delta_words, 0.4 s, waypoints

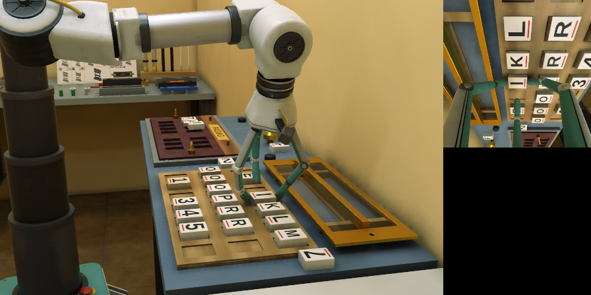R 71 333 833, -6 95 30, -94 -15 30, 51, tips 0 -32 199, 28 16 199, -27 16 199. Base. Camera 360, 0 29 96, 100 0 0

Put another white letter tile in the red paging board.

R right 1 down 1 tipaway 0 close 24t500506499i492495498m508496499 B500499500
